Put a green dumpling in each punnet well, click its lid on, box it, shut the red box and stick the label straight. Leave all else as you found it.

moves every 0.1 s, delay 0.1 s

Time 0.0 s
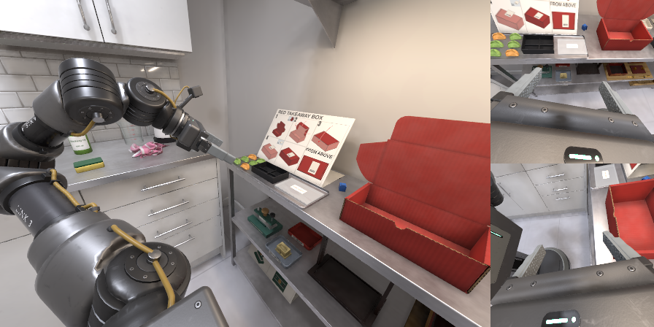C524 R587552285444562556571499571110e634539190 L488540361572560534537507407110e387534324 E555524

hold
E490509
E465531
E432560
E402586
E388598
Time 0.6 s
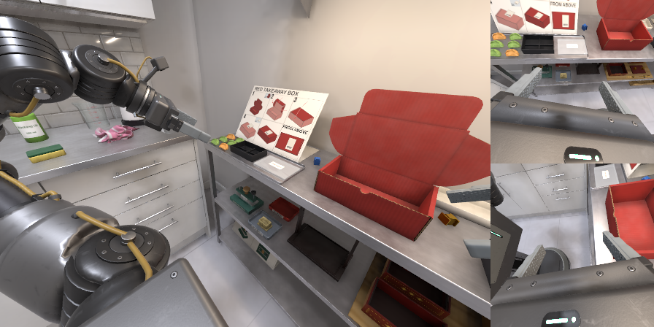C533 R576549300435562545557499582110e638536215 L465537358565560546553507415110e371530304 E545533

E393594
E416574
E450544
hold
hold
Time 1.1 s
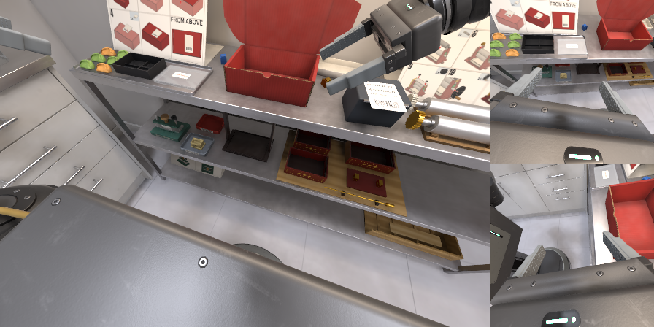C556 R536541330422562511514499599110e629528283 L410528332538560570585507448110e351522242 E518556

hold
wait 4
R500498500 L500498500
R500494500e500495500 L500494500e500495500
R500490500e500490500 L500490500e500490500
R500487500e501487500 L500487500e500487500
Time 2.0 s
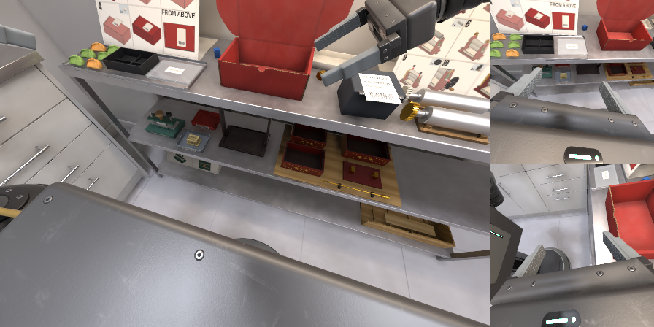C557 R534540331422562510512499599110e628527285 L408528331537560571586507449110e351521240 E517557

R500485500e501484500 L500485499e500484500
R500481500e501481500 L500481500e500481500
R500478500e500478500 L500478500e500478500
R500475499e500476500 L500475500e501476500
R500471499e499474500 L500471499e502473499
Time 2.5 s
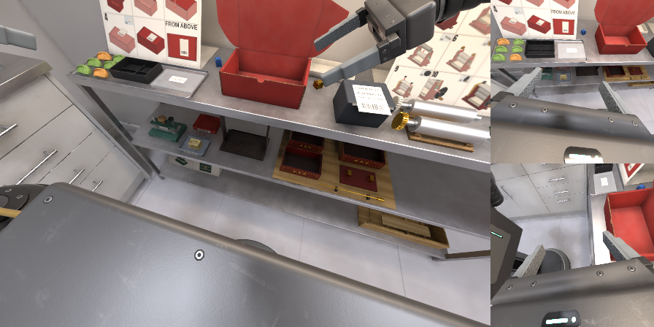C557 R534540331422561510512499599110e629527285 L408528331537560571586507449110e351521240 E517557

R501474500e499476500 L501474500e501475500
R501477500e500478500 L501477500e500478500
R500480500e500479500 L500480500e500480500
R500479500e500478500 L500479500e500479500
R500478500e500478500 L500478500e500478500
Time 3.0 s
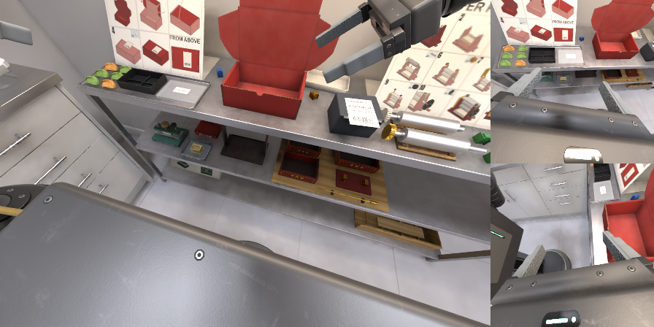C557 R534538331422562510512500599110e628526285 L408526331537560571586507449110e352520239 E517557

R500478500e500478500 L500478500e500478500
R500478500e500478500 L500478500e500479500
R500479500e500479500 L500479500e500479500
R500479500e500479500 L500479500e500479500
R500480500e500480500 L500479499e500480500
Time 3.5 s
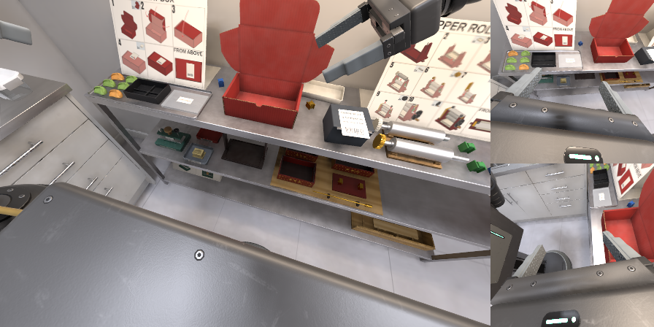C557 R534538331422562510512499599110e628526285 L408526331537560571586507449110e352520239 E517557

R500479500e500479500 L500479499e500480500
R500478500e500479500 L500479500e500479500
R500478500e500479500 L500479500e500479500
R500481500e500481500 L500480500e500480500
R500480500e500480500 L500480500e500480500
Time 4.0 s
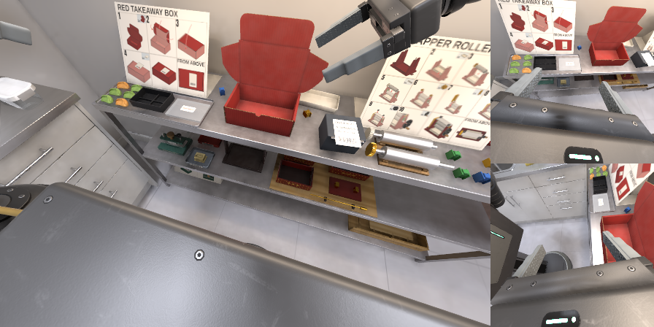C557 R534538331422562510512499599110e628526285 L408526331537560571586507449110e352520239 E517557

R500480500e500480500 L501479500e500479500
R501480500e501480500 L501480500e499480500
R500478499e500479500 L500478500e500478500
R500478499e500478500 L500478500e500479500
R500479500e500479500 L500479500e500480500
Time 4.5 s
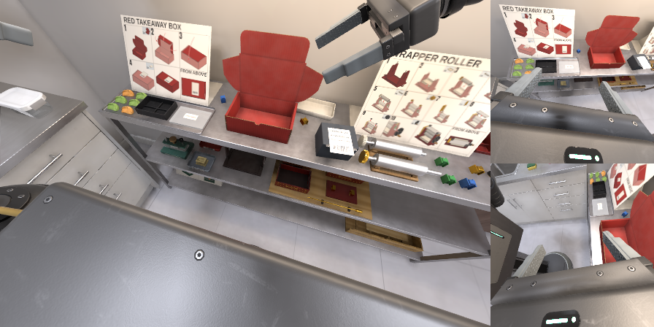C557 R534539331422562510512499599110e628526285 L408527331537560571586507449110e352520239 E517557

R500480500e500480500 L500480499e500480500
R500479500e500479500 L500480500e500480500
R500479500e500479500 L500479500e500479500
R500479500e500479500 L500479500e500479500
R500480500e500480500 L500479500e500479500
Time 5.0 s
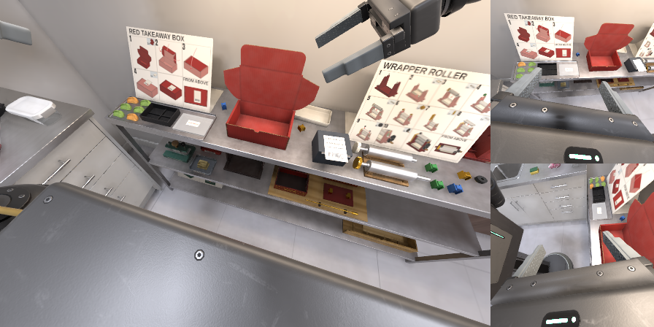C557 R534538331422562510512499599110e628526285 L408526331537560571586507449110e352520239 E517557

R500480500e500480500 L500480500e500480500
R501481500e500481500 L500480500e500481500
R501480500e500480500 L500480500e500481500
R500480500e500480500 L500481499e500481500
R500479500e500480500 L501480499e500480500
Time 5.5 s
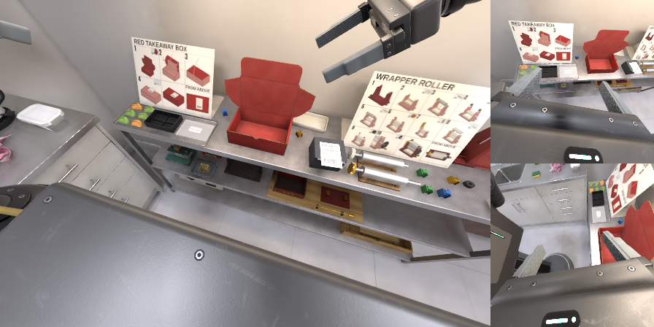C557 R534538331422562510512499599110e628526285 L408526331537560571586507449110e352520239 E517557

R500481499e500481500 L501481500e500481500
R500481499e500481500 L500480500e500480500
R500481500e501480500 L500481500e499480500
R500477500e500477500 L500477500e500477500
R500477500e500477500 L500477500e500478500
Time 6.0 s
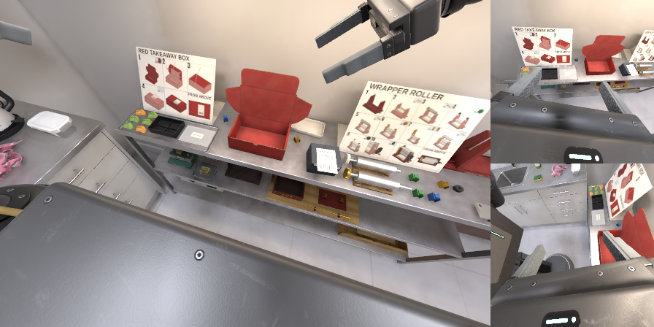C557 R534539331422562510512499599110e628526285 L408527331537560571586507449110e352520239 E517557

R500478500e500479500 L500478500e500479500
R500480500e500480500 L500479499e500480500
R500479500e500480500 L500479500e500480500
R500481500e500481500 L500481500e500481500
R500483500e501483500 L500484500e499483500
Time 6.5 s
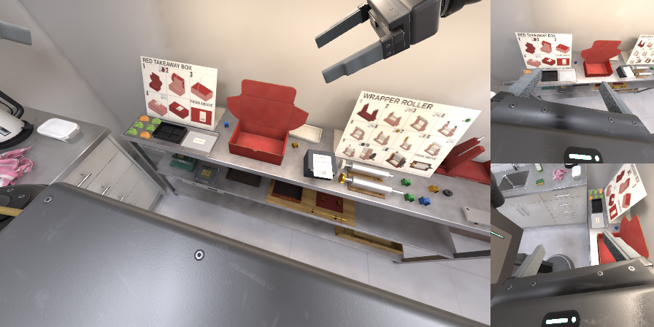C557 R534538331422562510512499599110e628526285 L408526331537560571586507449110e352520239 E517557

R500488500e502485500 L500487500e498486501
R501491500e502490500 L500491500e498490501
R501495500 L500495500
hold
hold
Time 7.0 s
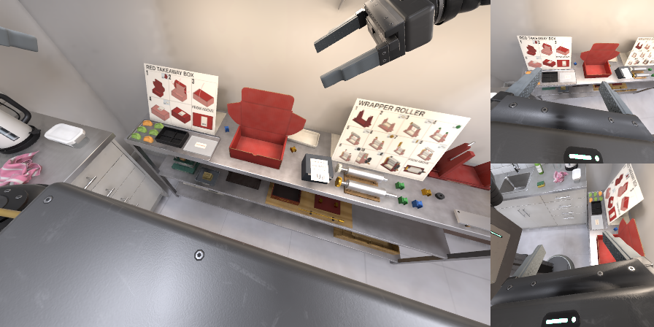C557 R534541331422562510512499599110e629528285 L408529331537560571586507449110e351522240 E517557

hold
hold
R505508500500504500460
R510517501500509500460
R518529502501514501460
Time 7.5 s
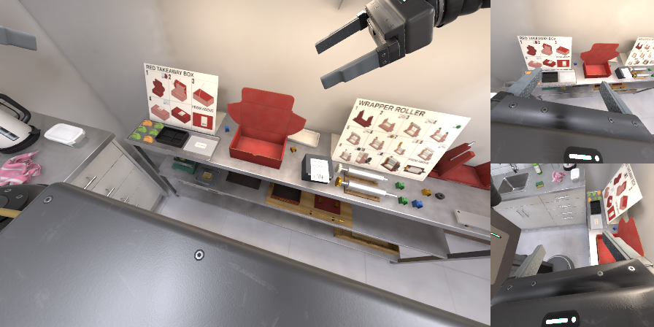C557 R535542331422562513516499599109e630528285 L408528331537560571586507449110e351522240 E517557

R523536503501517501460
R526540503501519501473
R526540503500520501500
R526540503500520501500 L500500500
R525540503500520500500
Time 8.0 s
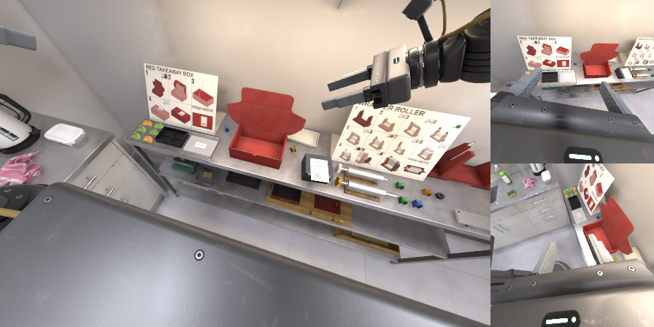C557 R546561333429560536545499589060e640542276 L408528331537560571586507449110e351522240 E517557

R526541504501520500500
R526541503501520501500
R527541503501520501500
R527540503501519501500
R528541503500520500500
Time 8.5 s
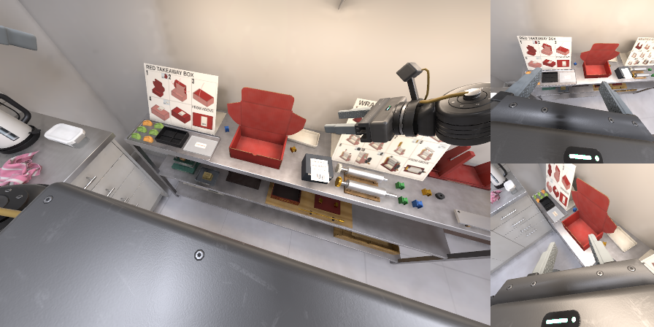C557 R560581335445559559573499569060e648556264 L408528331537560571586507449110e351522240 E517557

R527541502500520500500e506521482
R527541502501520501500
R528540502501520501500
R528541501500520501500
R527539501500519500500
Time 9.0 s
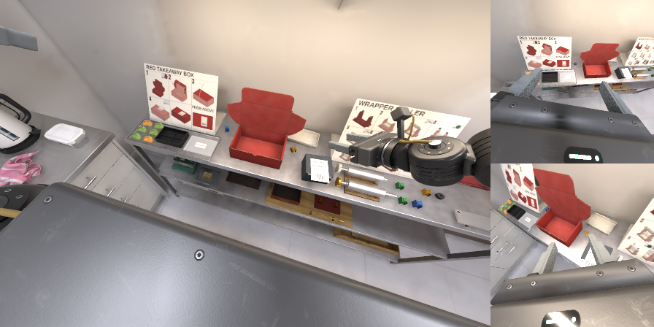C557 R573601336467558575591500540060e651568255 L408528331537560571586507449110e351522240 E517557

R522532500501515500500
R516524500501512500500
R509513500
hold
hold
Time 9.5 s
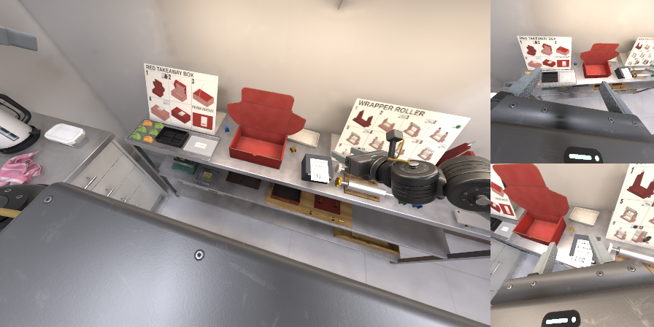C557 R582614336483557580598500521060e650579248 L408528331537560571586507449110e351522240 E517557

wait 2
R500500500
B500500504
B500500511
B500500519
B500500527
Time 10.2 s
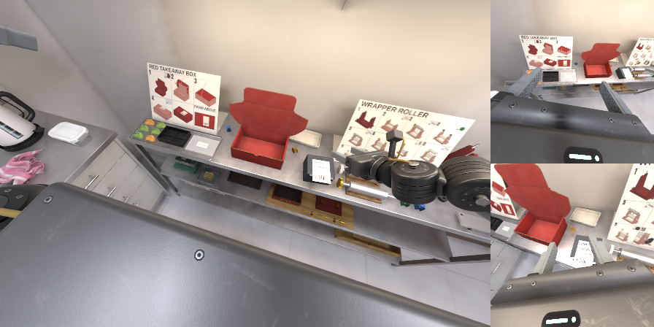C557 R582614336483557580598500521060e650579247 L408528331537560571586507449110e351522241 E517557

L498500499 B500500534
R499500500 B500500541
B500500547
R499500500 B500500553
L500500499 B500500559
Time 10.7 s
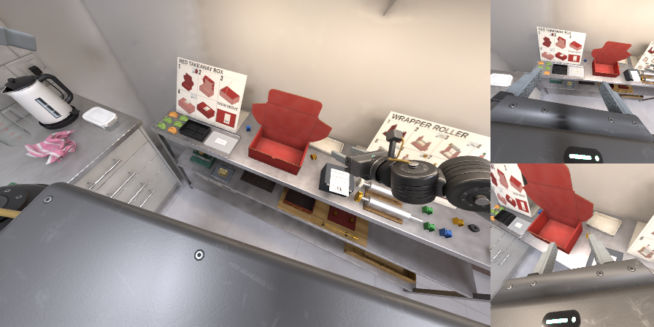C557 R582614336483557580598500521060e650579245 L408528331537560571586507449110e351522242 E517557

R499499501 B500500564
L499500499 B500500569
B500500573
B500500577
B500500579
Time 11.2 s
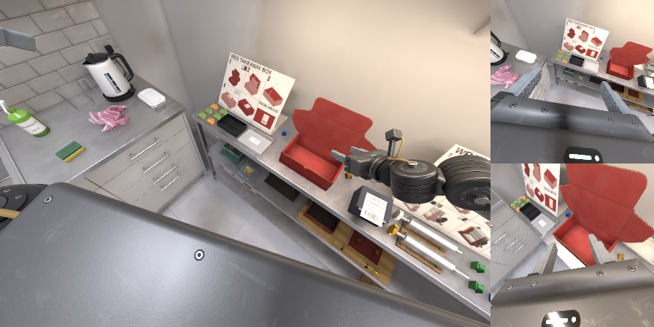C557 R581614337483557580598500521060e651579244 L408528331537560571586507449110e352522244 E517557

B500500580
B500500582
B500500583
B500500583
B500500581
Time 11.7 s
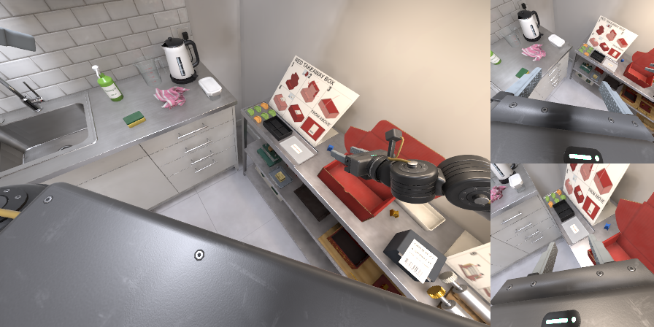C557 R581614337483557580598500521060e651579244 L408528331537560571586507449110e352522244 E517557

B500500580
B500500577
B500500576
B500500571
B500500566
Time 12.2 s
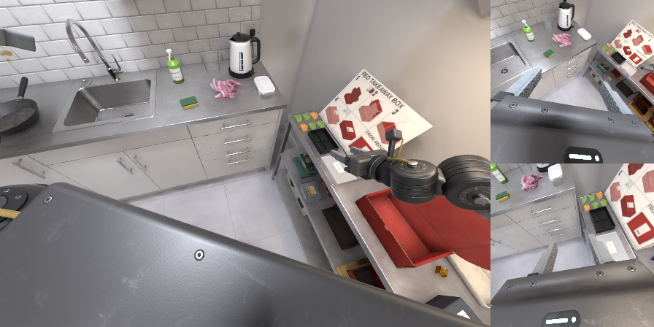C557 R581614337483557580598500521060e651579245 L408528331537560571586507449110e352522243 E517557

B500500562
B500500557
B500500551
L501500500 B500500544
R501500499 B500500537
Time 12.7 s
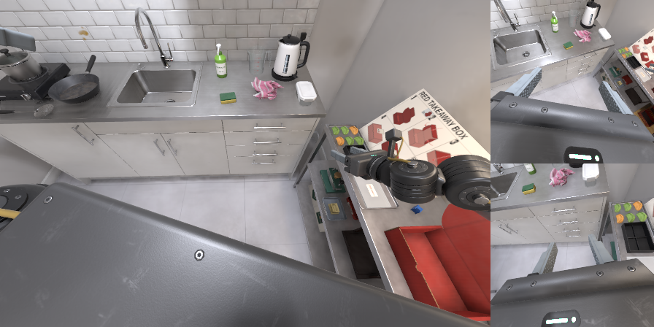C557 R581614337483557580598500521060e650579246 L408528331537560571586507449110e351522242 E517557

B500500529
B500500522
L501499501 B500500515
R501500499 L502500501 B500500507
B504500501
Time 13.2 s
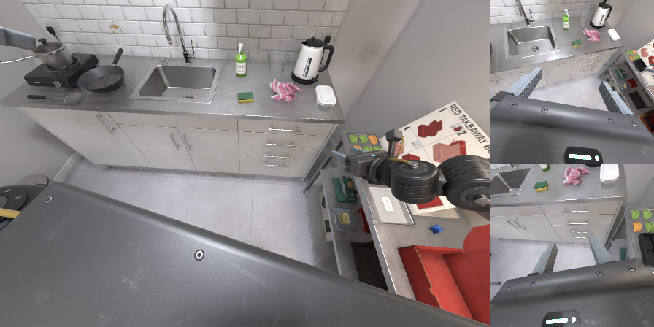C557 R581614337483557580598500521060e650579248 L408528331537560571586507449110e351522240 E517557

L501500500 B515500499
B528500500
R502503505 B540500500
B550500499
B557500499
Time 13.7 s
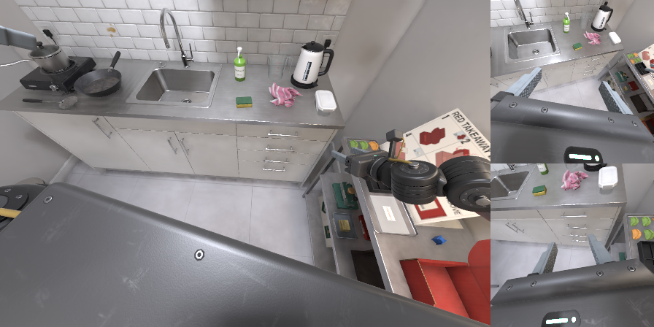C557 R582613337483557580598500521060e650579247 L408528331537560571586507449110e351522238 E517557

B562500500
B562500500
B561500500
B555500500
B548500500
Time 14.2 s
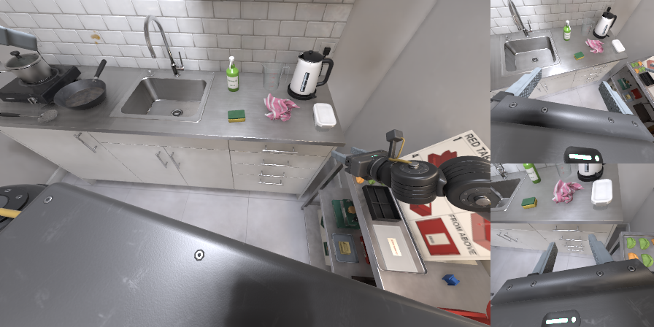C557 R582614336483557580598500521060e649579245 L408528331537560571586507449110e350522236 E517557

B537500500
B526500500
B511500500
B502500497
B499500491
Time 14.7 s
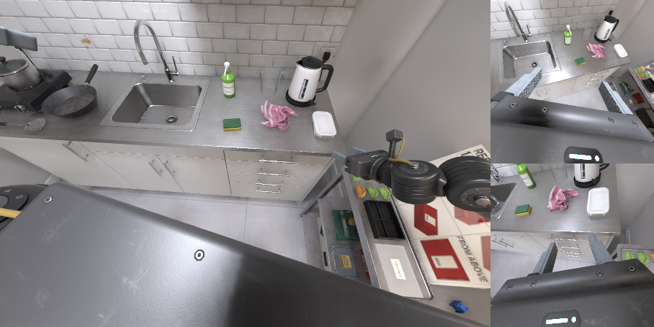C557 R582614336482558580598500521060e650579247 L408529331537561571586507449110e351522238 E517557

B499500484
B500500477
R502502503 L503501505 B500500470
B500500463
R501500499500501500500 B500500457
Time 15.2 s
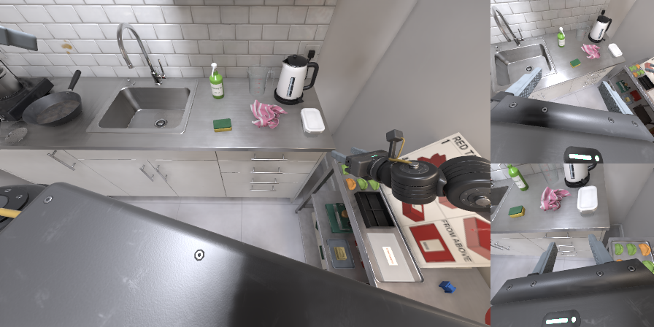C557 R582614336483557580598500521060e650579250 L409528331537560571586507449110e351522237 E517557

L500499497 B500500452
R500499498 B500500447
B500500441
R501500501 L501500502 B500500435
B500500431
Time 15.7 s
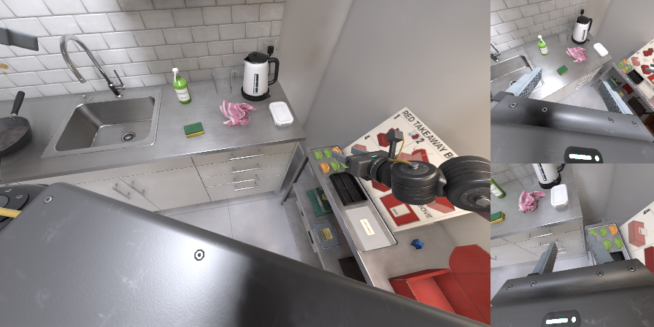C557 R582614336483557580598500520060e650579252 L409528331537560571586507449110e351522236 E517557

B500500427
B500500424
B500500422
R500500499 L500500500 B500500419
B500500417
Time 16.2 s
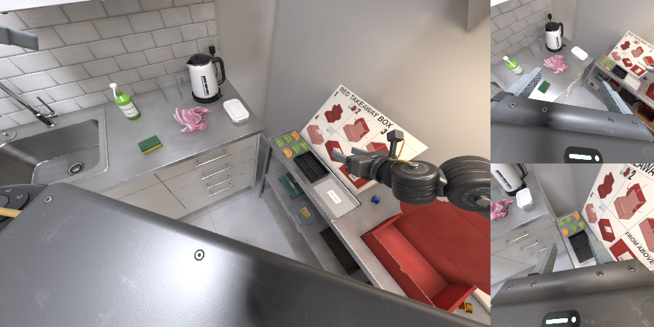C557 R582614336483557580598500520060e649579253 L409528331537560571586507449110e351521235 E517557

B500500418
B500500417
B500500416
B500500417
B500500418
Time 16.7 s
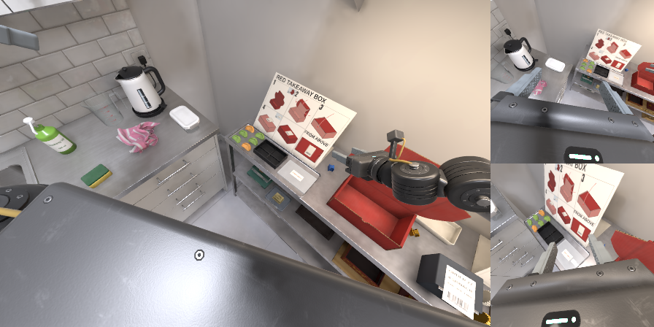C557 R582614336483557580598500520060e649579253 L409528331537560571586507449110e351521235 E517557

B500500421
R500500500 B500500422
B500500424
B500500430
B500500434
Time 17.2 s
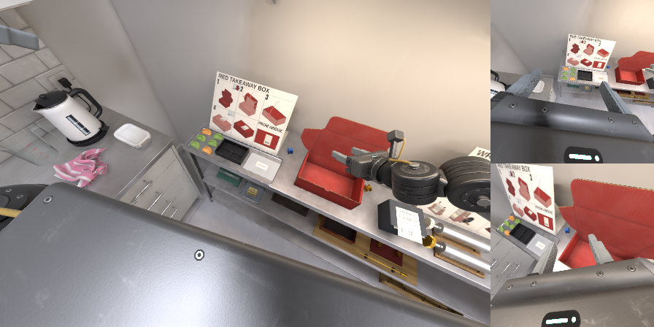C557 R582614336483557580598500520060e649579252 L409528331537560571586507449110e351521236 E517557

B500500438
B500500443
B500500449
R499500500 L499500499 B500500455
B500500461
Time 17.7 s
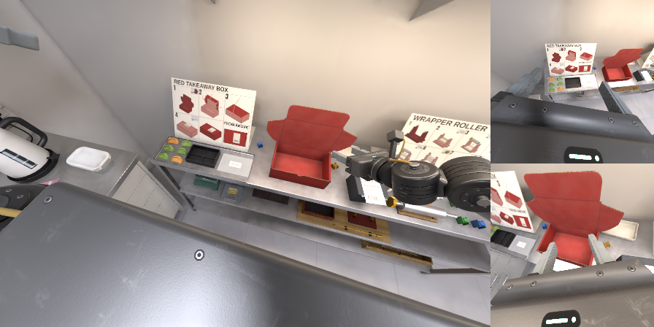C557 R582614336483557580598500520060e650579250 L409528331537560571586507449110e351521237 E517557

B500500467
B500500474
R499499501 B500500481
B500500488
R499500501 L499500499
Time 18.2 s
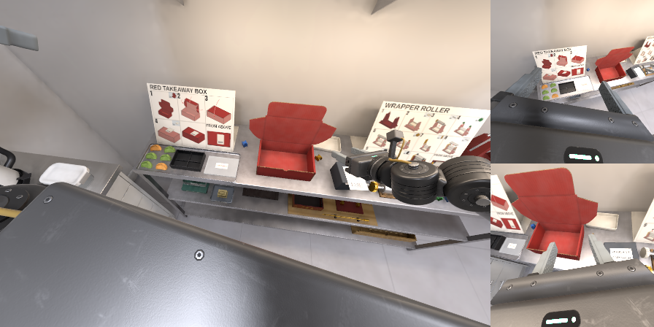C557 R582614336483557580598500520060e650579249 L409528331537560571586507449110e351522239 E517557

hold
hold
hold
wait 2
L501500501
L502502505500501500500
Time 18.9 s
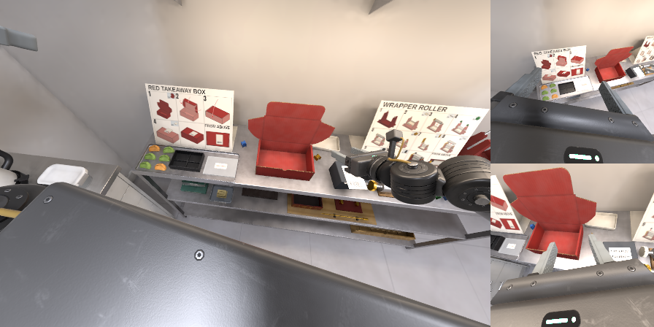C557 R582614336483557580598500520060e650579249 L409528331537560571586507449110e351522240 E517557

L506505514501503499500e498500510
L511510526502506498500e497501517
L515516538504508497500e497502525
L519524547505508495500e496506533
L522532554505507493500e495508538
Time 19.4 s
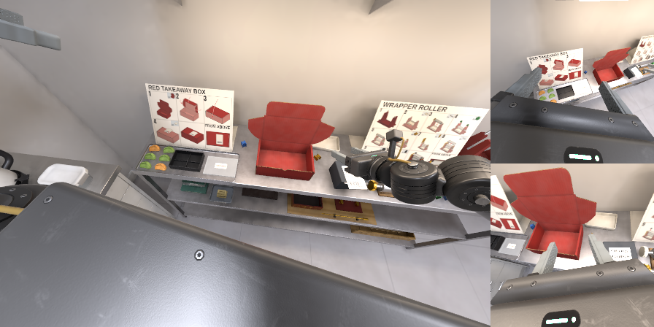C557 R582614336483557580598500520060e650579249 L412532340543557570582507444110e350522247 E517557

L523542558505506492500e496512544
L522552559505503491500e497517546
L519565558505498490500e498523546
L513577552503493490500e500528544
L505589543501489491500e501533540
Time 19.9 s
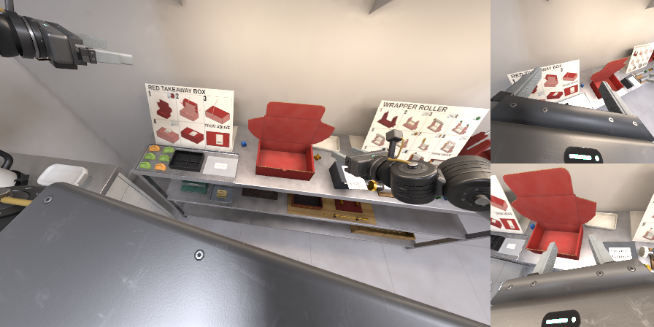C557 R582614336483557580598500520060e650579249 L423554368555545570578501438110e348528268 E517557

L496599531499485494500e504536538
L488605517497482498500e505539533
L483607502494481501500
L479604488492481504500
L476598477490482506500
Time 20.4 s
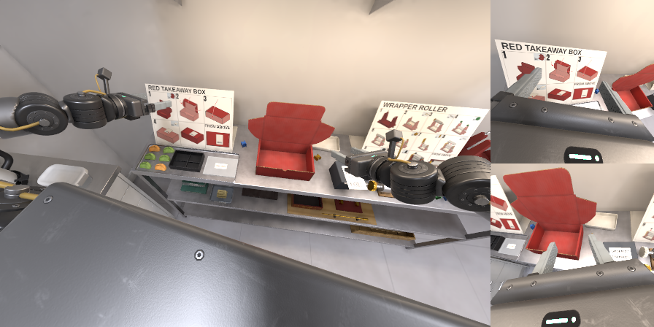C557 R582614336483557580598500520060e650579248 L421603382540544580591492459110e350546286 E517557

L475586470490484507500
L477571468491487507500
L482552472493490506500
L488535479495493505500
L494518488497496503500
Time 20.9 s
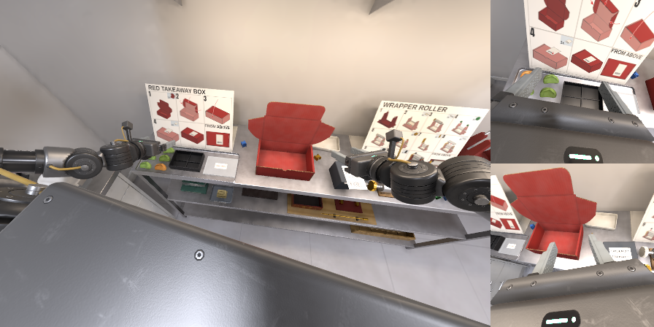C557 R582614336483557580598500520060e650579248 L410642369515559579599498484110e353561291 E517557

L497507495
hold
hold
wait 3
L501499500
hold
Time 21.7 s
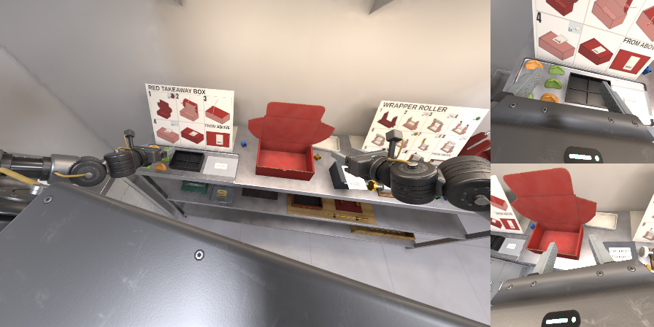C557 R582614336483557580598500520060e650579248 L408647366510562578599500487110e353564291 E517557

hold
hold
R508504502500500500503
R519509506
R531515509
R539519511500499500500
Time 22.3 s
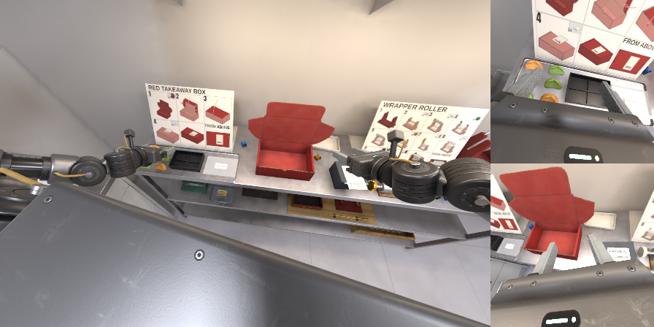C557 R585616337484558580598500520063e651580245 L408647366510562578599500487110e353564291 E517557

R544521512
R542520512
R534516510
R525512507
R514507504
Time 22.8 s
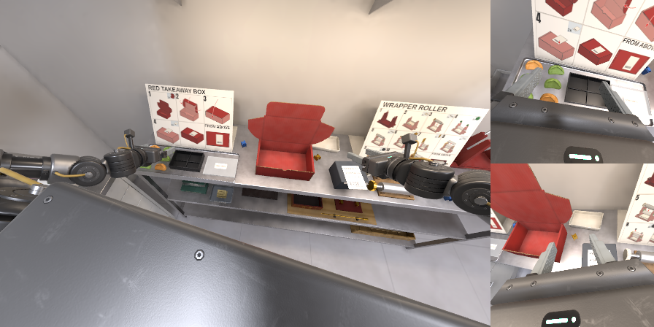C557 R604625343483558580598500521063e652581235 L408647366510562578599500487110e353563291 E517557

hold
R500500500
hold
hold
L494511499499500500460
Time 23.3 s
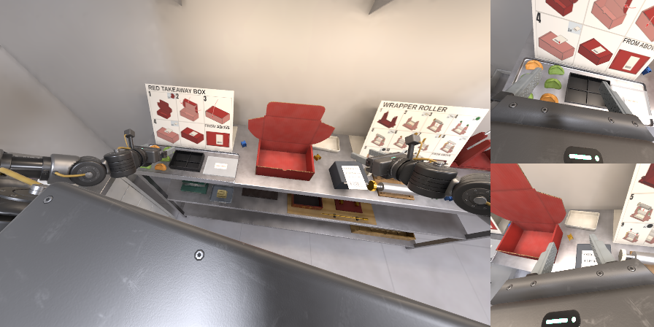C557 R608627344483558580598500521063e653581234 L408647366510562578599500487110e353564291 E517557

L488523498499499500460
L480538497498498500460
L475545497498498500460e506519505
L477541497498499501473
L483529498499499501500
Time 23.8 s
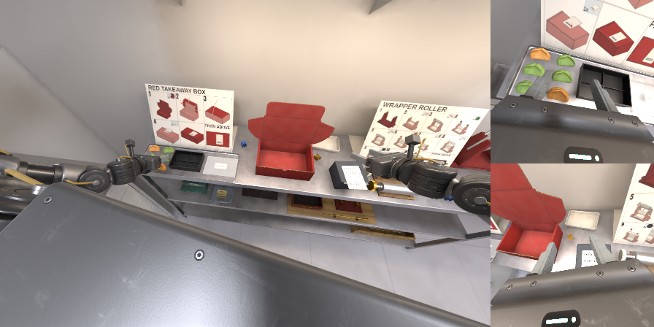C557 R608627344483558580598500521063e653581235 L400662365509564577599500489067e354569292 E517557

L491517498
hold
hold
hold
hold
L501505503500498500503
